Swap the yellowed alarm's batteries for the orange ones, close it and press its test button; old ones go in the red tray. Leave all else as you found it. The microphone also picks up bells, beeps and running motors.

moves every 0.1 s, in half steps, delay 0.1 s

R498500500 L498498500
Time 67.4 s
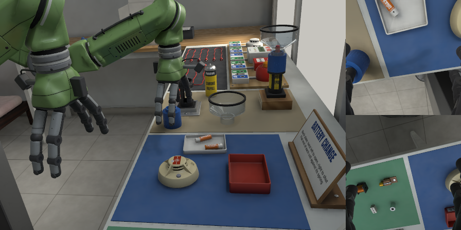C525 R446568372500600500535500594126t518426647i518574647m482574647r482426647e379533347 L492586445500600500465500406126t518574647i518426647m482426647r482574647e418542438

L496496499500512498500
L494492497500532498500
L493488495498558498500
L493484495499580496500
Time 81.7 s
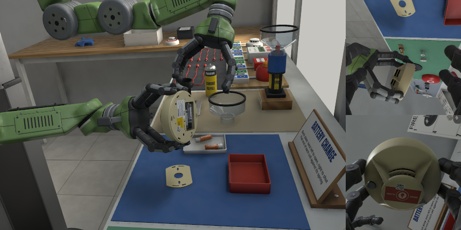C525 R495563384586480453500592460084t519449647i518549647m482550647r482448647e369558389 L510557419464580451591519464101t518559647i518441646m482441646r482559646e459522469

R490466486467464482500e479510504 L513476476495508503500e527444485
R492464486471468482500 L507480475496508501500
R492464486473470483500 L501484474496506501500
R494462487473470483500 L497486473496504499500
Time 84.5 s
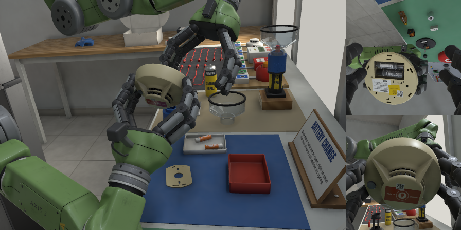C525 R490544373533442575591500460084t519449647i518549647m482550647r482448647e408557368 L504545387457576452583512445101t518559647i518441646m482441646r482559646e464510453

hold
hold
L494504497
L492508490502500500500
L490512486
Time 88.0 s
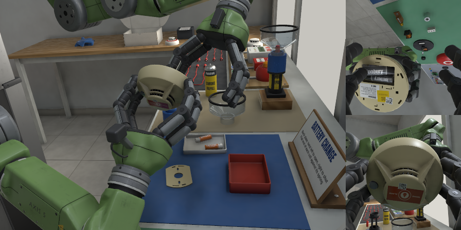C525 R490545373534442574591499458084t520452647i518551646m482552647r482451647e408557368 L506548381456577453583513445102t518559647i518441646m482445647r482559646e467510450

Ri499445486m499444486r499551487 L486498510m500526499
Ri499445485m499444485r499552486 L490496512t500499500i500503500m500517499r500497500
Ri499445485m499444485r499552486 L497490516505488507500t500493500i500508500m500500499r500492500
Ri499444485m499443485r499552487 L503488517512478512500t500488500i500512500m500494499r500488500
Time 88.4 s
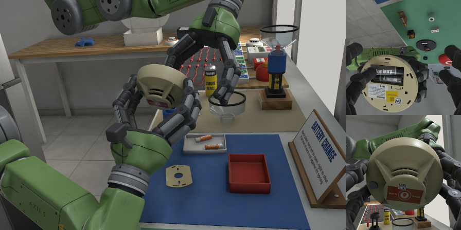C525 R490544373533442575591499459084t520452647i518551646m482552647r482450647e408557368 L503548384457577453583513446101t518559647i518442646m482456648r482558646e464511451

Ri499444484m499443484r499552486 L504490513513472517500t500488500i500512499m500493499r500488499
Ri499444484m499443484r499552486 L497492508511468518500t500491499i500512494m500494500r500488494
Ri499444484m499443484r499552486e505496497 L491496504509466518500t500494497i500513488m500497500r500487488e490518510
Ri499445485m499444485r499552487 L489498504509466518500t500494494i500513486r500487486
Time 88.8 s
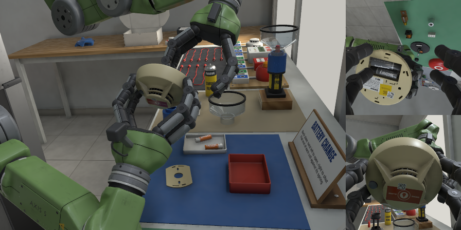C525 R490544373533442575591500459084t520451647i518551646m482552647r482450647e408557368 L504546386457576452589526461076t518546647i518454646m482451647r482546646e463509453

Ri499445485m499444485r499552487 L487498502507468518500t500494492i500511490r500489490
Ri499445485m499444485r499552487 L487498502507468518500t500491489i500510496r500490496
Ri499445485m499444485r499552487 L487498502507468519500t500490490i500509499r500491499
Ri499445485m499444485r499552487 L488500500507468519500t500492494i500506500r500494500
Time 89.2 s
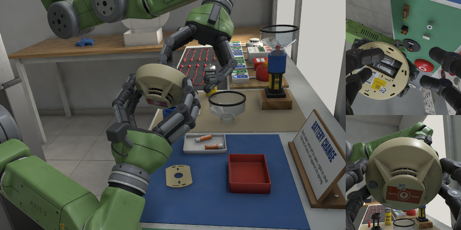C525 R490544373533442575591500460084t520451647i518551646m482551647r482450647e408557368 L502545385460573445591541490047t518536637i518472631m482449647r482528631e459513456

Ri499445485m499444485r499552487 L488500500505468519500t500495498i500505500r500495500
Ri499445485m499444485r499552487 L487500502504470521500t500496500
Ri499445485m499444485r499552487 L487500502504470521500t500496500
Ri499445485m499444485r499552487 L488498500504470521500t500496500
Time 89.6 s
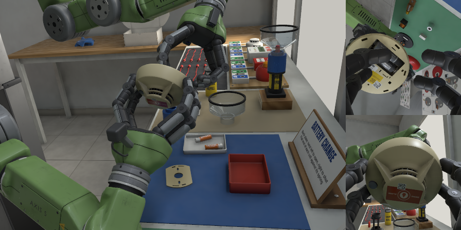C525 R490544373533442575591500460084t520451647i518551646m482551647r482450647e408557368 L500545385463570438583555513031t518527631i518479631m482449647r482521631e455515459

Ri499445485m499444485r499552487 L488498500504470523500t500496500
Ri499445485m499444485r499552486 L488498500504470523500t500492497i500509496m500515500r500491496
L488500500504472523500t500501500i500500499m500501500r500500499
L488500500504472523500t500500501i500498500m500504499r500502500
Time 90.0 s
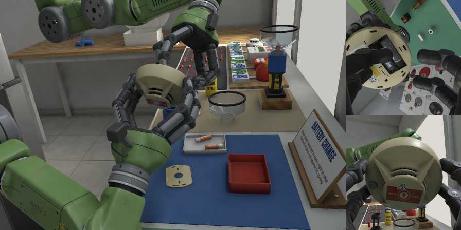C525 R490544373533442575591500460084t520451647i518551646m482551647r482450647e408557368 L498545384466566433569566531026t518522631i518480631m482449647r482520631e450517462

Re502496498 L490500500504472525500t500501501m500505493e486518510
Re502494498 L487498502504472525500i500498501m500512487r500502501e486524510
L487500502504472525500m500512486e484518509
Re502496498 L488498500502472525500t500499500m500511491e484522509
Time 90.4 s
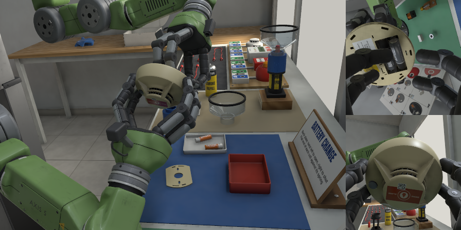C525 R490544373533442575591500460084t520451647i518551646m482551647r482450647e408556368 L496545384470562428544576547024t518521631i518480630m482462640r482520630e446520464

L490498500500478520500m500510496e488518508
L492500501501484514500m500509498e493508505
L496500501501492508500m500506499
Lt500500499i500504499m500505498r500496499
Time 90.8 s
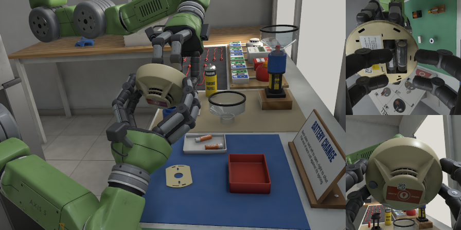C525 R490544373533442575591500460084t520451647i518551646m482551647r482450647e408556368 L494545383474559424523581554023t518520631i518480630m482475631r482520630e443523466

Lt500491495i500516492m500515492r500484492
Lt500500499i500501499m500502499r500499499
Lt500503501i500494502m500498502r500506502
L493502495498500502500i500491504m500494504r500509504
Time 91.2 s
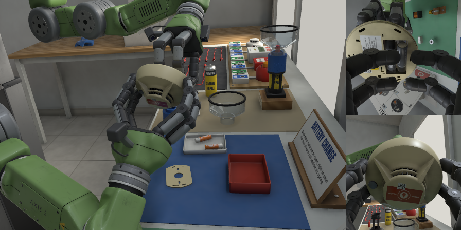C525 R490544373533442575591500460084t520451647i518551646m482551647r482450647e408556368 L494546383474559423522581554009t518515628i518489626m482486626r482511626e443524466

L490506488t500500501i500497502m500499502r500503502
L490506488498498502500t500499501
L493506493t500496500i500502500r500498500
L495506495500500500500t500494500i500505500m500505500r500495500
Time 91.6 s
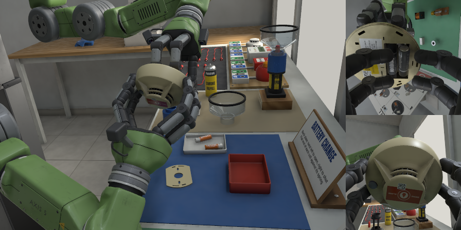C525 R490544373533442575591500460084t520451647i518551646m482551647r482450647e408556368 L493546381473557423521582553022t518519630i518481630m482481630r482519630e442525466

Lt500495500
L498500500t500497500i500505500m500505500r500495500
Lt500498500i500505500m500505500r500495500
Lt500497500i500505500m500505500r500495500
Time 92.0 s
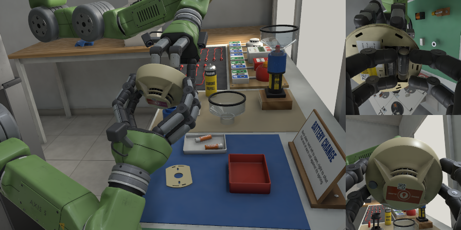C525 R490544373533442575591500460084t520451647i518551646m482551647r482450647e408556368 L492548380473557422521582553012t518513630i518486630m482485630r482514630e442525465

Lt500502500i500500501m500505500r500495500
Li500499500m500505500r500495500
Lm500505500r500495500
Lt500499500i500502499m500501500r500499500
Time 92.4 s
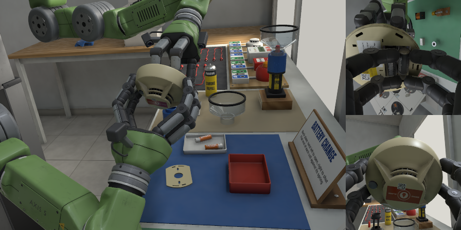C525 R490544373533442575591500460084t520451647i518551646m482551647r482450647e408556368 L492547380473557422521582553009t518514631i518488631m482491630r482509630e442525465

Lt500495498i500507497m500504497r500496497
L497496504t500493497i500511495m500508495r500492495
L499494508t500495498i500508496m500506496r500494496
L501492514t500494497i500510495m500507496r500493496
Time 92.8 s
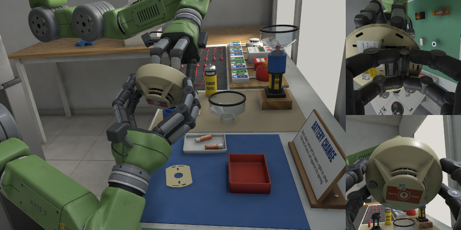C525 R490544373533442575591500460084t520451647i518551646m482551647r482450647e408556368 L492547380473557422521582553008t518513630i518489631m482494630r482506630e442525465

Re502496498 L503488519t500493497e506504503
L504486521t500492496i500512494m500508495r500492495e508506503
L504482523i500512493m500509495r500491495e507500505
L506482523e507494505
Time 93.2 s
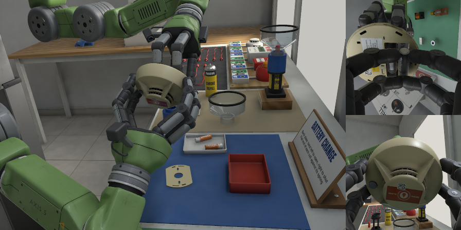C525 R490544373533442575591500460084t520451647i518551646m482551647r482450647e408556368 L493546383473557422521582553008t518513631i518488631m482494630r482506630e442525466

L506482523e507492505
L503488515e506494503
Le504498499
hold
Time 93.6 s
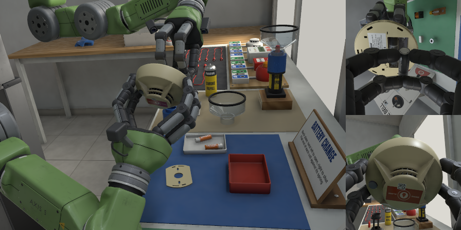C525 R490544373533442575591500460084t520451647i518551646m482551647r482450647e408556368 L495542388473557422521582553008t518513631i518488631m482494630r482506630e443524468

hold
hold
hold
R497498504493512484500e502496498 L508484524511500498500e515492497
R498498502486524467500e502502498 L521474542521500494500e525480496
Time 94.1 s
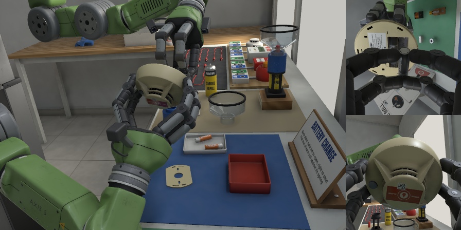C525 R490544373533442575591498459084t520451647i518551646m482551647r482450647e408556368 L495542388473558423521581554008t518513631i518488631m482494630r482506630e443524468

R498498502478538451500 L531496542528496489500
R500498502473548438500 L535530533531490485500
R498498502470552431500 L536548527532488481500
R498498502468554431500 L535560523532488479500
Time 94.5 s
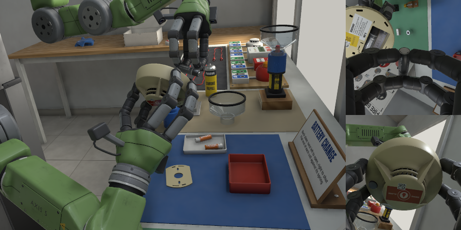C525 R490544373533442575571463440084t520451647i518551646m482551647r482450647e408557368 L501543396480573434524568569008t518513631i518488631m482494630r482506630e446521467

R498496502468554431500 L535562521533486477500
R498498502468554431500 L535562519533486477500
R498498502468554431500 L532568512530486479500
R498498502468554431500 L528574503530486479500
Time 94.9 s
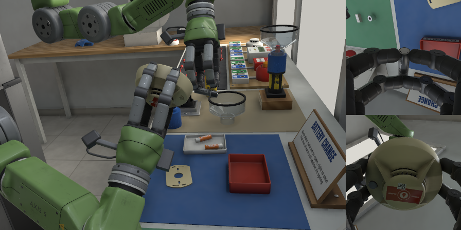C525 R490544373533442575513424436084t520451647i518551646m482551647r482450647e408558368 L510557401498588453525546585008t518513631i518488631m482494630r482506630e446526464

R498498502468552429500 L525580496531486477500
R498498502468552429500 L524582492531486477500
R498498502468554431500 L524582490529486477500
R498498502468554431500 L522578490529486477500
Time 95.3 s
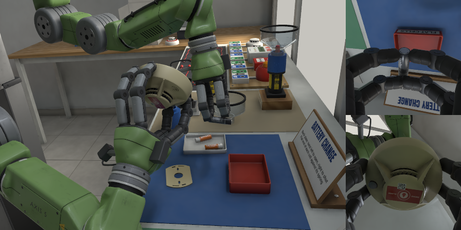C525 R489544373532443575442425468084t520451647i518551646m482551647r482450647e408558368 L518577401517596479520518596008t518513631i518488631m482494630r482506630e445532459

R497498504468552429500 L518562493522488480500
R497498504468552429500 L511542496515492486500
R497498504470554431500 L504522499507496493500
R497498504469552433500
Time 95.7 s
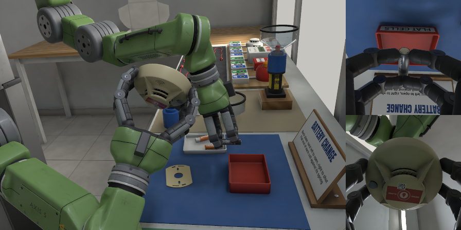C525 R489545373532443575407465513084t520451647i518551646m482551647r482450647e408559368 L522589400529596495514501599008t518513631i518488631m482494630r482506630e445536453

R497498504477540449500
R498498502484526467500
R498498502491512482500
hold
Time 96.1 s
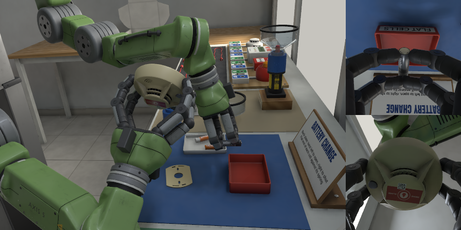C525 R489545373533443576409501541084t520451647i518551646m482551647r482450647e407559368 L522589400530595496513500599008t518513631i518488631m482494630r482506630e444537453

hold
R499498504500500500500 L512514500500500498500
L525530496
L534542494
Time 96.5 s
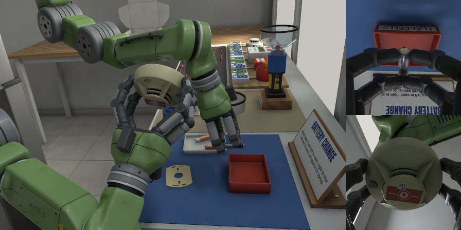C525 R489545374533443576409502541084t520451647i518551646m482551647r482450647e407559368 L524592400531595496513500599008t518513631i518488631m482494630r482506630e445537452

L536548492
L529554495
L516556499
L506546501
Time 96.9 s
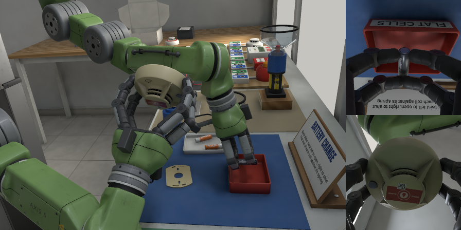C525 R490545373533443576409502541084t520451647i518551646m482551647r482450647e407559368 L531603398530595496513500599008t518513631i518488631m482494630r482506630e451536449

R495496503 L500528502t500494496i500510494m500507496r500493496
L497512504t500498499i500504498m500503499r500497499
Lt500501500i500499500m500499500r500501500
L498498502t500502500
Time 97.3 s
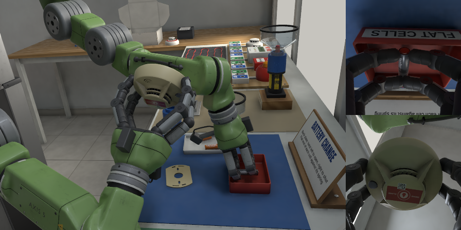C525 R489545374533443576409502541084t520451647i518551646m482551647r482450647e407559368 L532609398531595496513500599008t518513631i518488632m482494630r482506630e452538448

Lt500502500i500497500m500498500r500502500
Lt500505500i500494500m500492500r500508500
Lm500491500r500509500
Lt500502499i500497499
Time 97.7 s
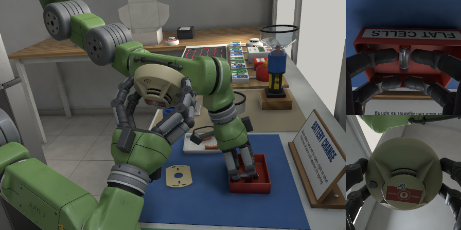C525 R489545373533443576409502541084t520451647i518551646m482551647r482450647e407559368 L532609398531595496513500599016t518517631i518485631m482489630r482511630e452538449

hold
Lt500499500
L500496502r500501500
L500484502
L498472502500502500500
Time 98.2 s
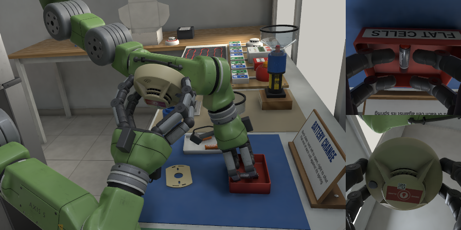C525 R489545373533443576409502541084t520451647i518551646m482551647r482450647e407559368 L532609398531595496513500599018t518517631i518483631m482483630r482516630e452538449

L497460504504512499500
L498448502506522499500t500503500i500498500m500497500r500503500
L498436502508528499500t500508500i500492500m500491500r500509500
L495430503510532500500t500513501i500487500m500486500r500514500
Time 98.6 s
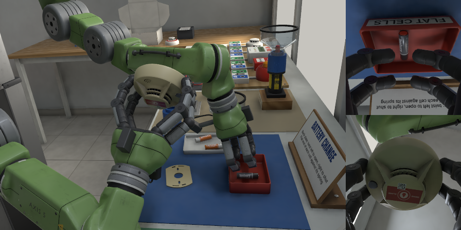C525 R489545373533443576409502541084t520451647i518551646m482551647r482450647e407559368 L532601398531595495522498598019t518518631i518482631m482483630r482517630e451536449

L491430504506536501500t500514504i500483506m500483506r500517506
L482434507499540506500t500514510i500482514m500482514r500518514
L478442508494538509500t500517514i500482514m500483514r500517514
L476446510490536508500t500518510i500483509m500483509r500517509
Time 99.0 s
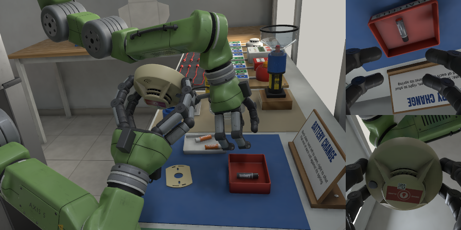C525 R489545373533443576409502541084t520451647i518551646m482551647r482450647e407559368 L530588398529595492544494590049t518532634i518467635m482467634r482533634e450533451

L476450510488536508500t500518505i500484504m500484504r500516504
L474450509488536508500t500512501i500489501
L474450509486536508500m500494500r500506500
L474452509484536507500
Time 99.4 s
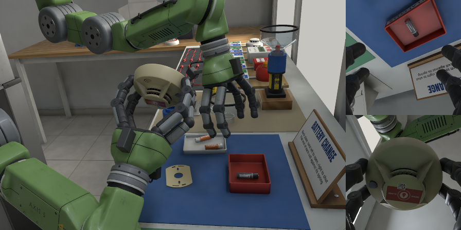C525 R489545374533443576409502541084t520451647i518551646m482551647r482450647e407559368 L525576400520596478567503574094t518555647i518445647m482445647r482555647e449531456

L474452508485536505500
L474452508485536505500
L477452506485536505500
L479454502487536506500
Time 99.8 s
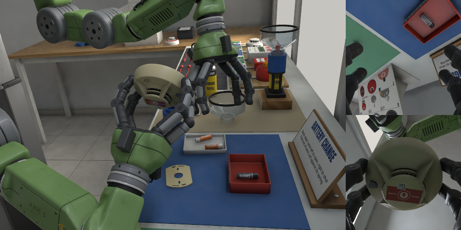C525 R489545374533443576409502541084t520451647i518551646m482551647r482450647e407559368 L518564401507592462586513549101t518559647i518442647m482441647r482559647e449529460

L482458499491538506500
L487458496493538507500
L487460496490536508500
L485462495490536508500
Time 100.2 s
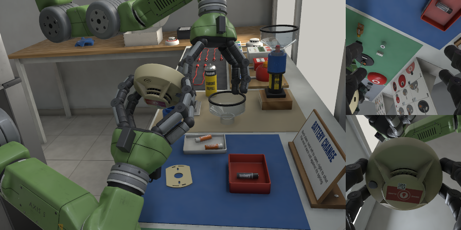C525 R489545374533443576409502541084t520451647i518551646m482551647r482450647e407559368 L514554400491589455596520521101t518559647i518442647m482441647r482559647e454522461

L485462495488536508500
L485460495486536508500
L485460495487536506500
L485462493485536505500
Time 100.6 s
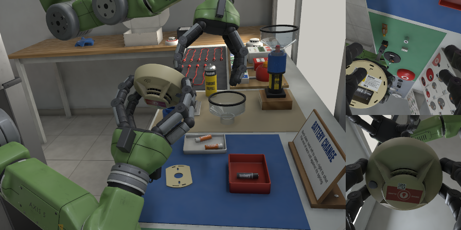C525 R489545374533443576409502541084t520451647i518551646m482551647r482450647e407559368 L511546398473584452596526492101t518559647i518442647m482441647r482559647e460513460

L481466482483536503500
L477470467482536497500
L474482451481534491500
Re504496499 L472492442484530487500e506518467
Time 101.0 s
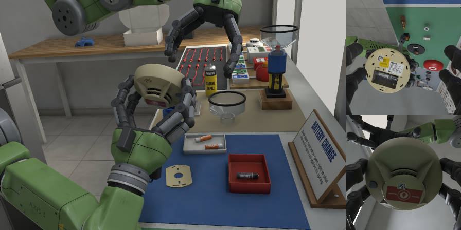C525 R489545374533443576409502541084t520451647i518551646m482551647r482450647e407559368 L507538394459578452590524463101t518559647i518442647m482441647r482559647e464506457

L476498451488520488500e501520472
Re504496499 L483500469492512490500e499512482
L490498486495506495500e502504490
Le505500497
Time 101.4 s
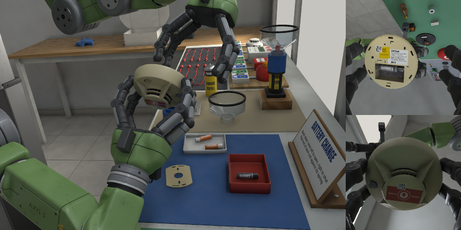C525 R489545373533443576409502541084t520451647i518551646m482551647r482450647e407559368 L503538383457577452583513446101t518559647i518442647m482441647r482559647e464509451

hold
hold
L495504495
L490510486
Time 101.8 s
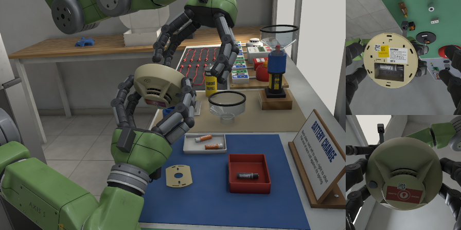C525 R489545374533443576409502541084t520451647i518551646m482551647r482450647e407559368 L502538382457577452583512445101t518559647i518442647m482441647r482559647e464509451

L489512482
L489512482
L489512484
L490510486498498502500
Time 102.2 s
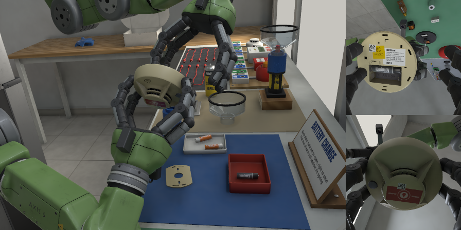C525 R489545373533443576409502541084t520451647i518551646m482551647r482450647e407559368 L501540378457577452583512445101t518559647i518442647m482441647r482559647e464511449

L492508488
L494508491500500500500
Rt498532494i501444485m501443485r501552486 L496506491
L499504492
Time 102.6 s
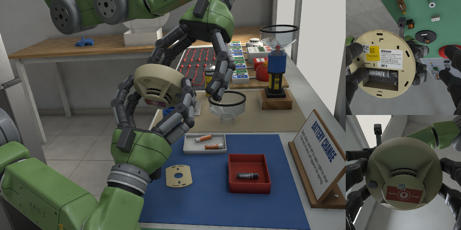C525 R489545374533443576409502541084t520451647i518551646m482552647r482450647e407559368 L500543375457576451583512446101t518559647i518442647m482441646r482559647e463513447

L503504492
L507502493
L511500496m500506502
Rt499534494i501446485m501445485r501553486 L511500496m500509502
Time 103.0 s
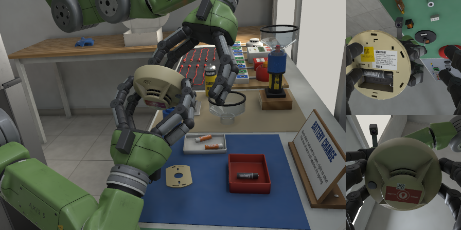C525 R489545373532443576409502541084t519450647i518550647m482551647r482449646e407558368 L501543373456576452583512445101t518559647i518442647m482435645r482559647e465512446

L511500496
L511498498m500510502
Ri501447485m501446485r501554486 Lm500513503
Ri501448486m501447486 L504496503m500516503
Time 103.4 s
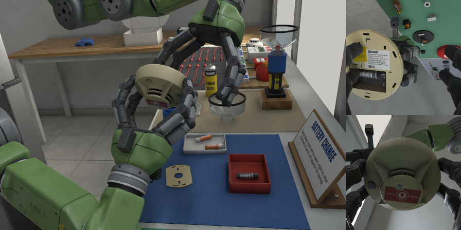C525 R489545373533443576409502541084t519449646i518549647m482549647r482448646e407558368 L503544372457576452583512445101t518559646i518442647m482431645r482559647e467510444

Lm500519503
Lm500521503
L502498502m500523503
L510498500m500525503
L516496499m500527503
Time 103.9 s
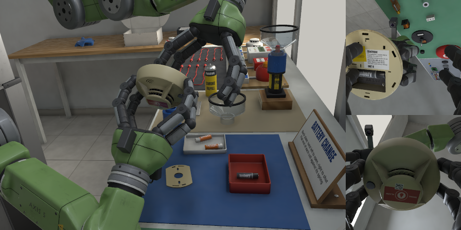C525 R490545373533443575409502541084t519448646i518548647m482548647r482447646e407559368 L504544372457576451583512445101t518559646i518442647m482431645r482559647e467510444

Ri501451486m501450486r501556487 L516492503m500530503
L510490510m500533503
Ri501453487m501452487r501557487 L510486514m500535503
L509486516m500537503
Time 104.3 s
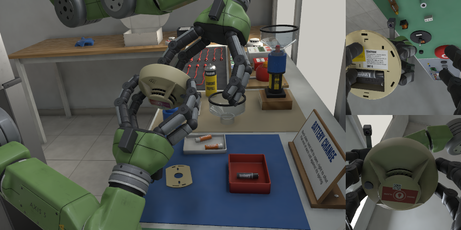C525 R490545373534444575409501541084t520446646i518546647m482546647r482445646e407558368 L506544371457576451583512445101t518559646i518442647m482429644r482559647e468509444

L503488517m500540502
L495490515m500541502
L485492516m500540501
L479494516m500538500
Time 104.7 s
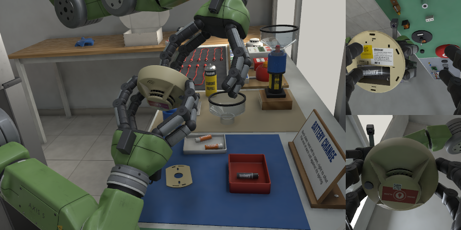C525 R490545373534443575409501542084t520446646i518546647m482547647r482445646e407559368 L506541375457576452583512445101t518559646i518442647m482438646r482559647e468508446

L479496514m500534499
L484498511m500529499
L488496512m500524499
L489494514502496500500t500498500i500502500m500514499r500497500
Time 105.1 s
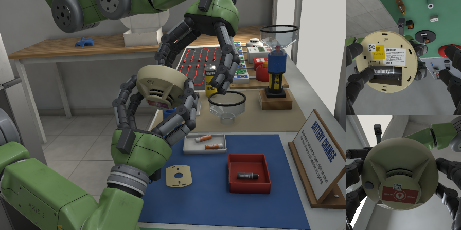C525 R489545373533443575409501541084t520446646i518546647m482547647r482445646e407559368 L502540378457576451583512445101t518559647i518442647m482453647r482559647e465510448

L497492516507488507500t500492500i500508500m500500499r500492500
Rt499538495r501558486 L503490517510478514500t500487500i500511500m500494499r500488500
L504490513511470516500t500488500i500511500m500493500r500488500
L496492509511468518500t500492498i500512495m500494500r500488494
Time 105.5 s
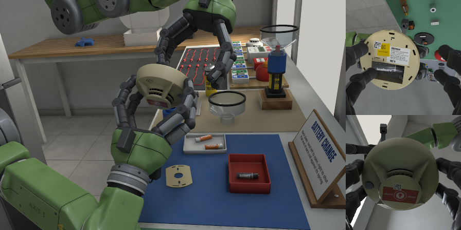C525 R489545373533443575409502541084t519447646i518546647m482547647r482445646e407559368 L502539380457576450587520456082t518548647i518450647m482454647r482549647e464509450

L491496504509468518500t500494496i500512490r500488489
L487498502507468518500t500495494i500512485r500488486
L487498502507468519500t500493491i500511489r500489490
L487498502507468519500t500489488i500510494r500490494
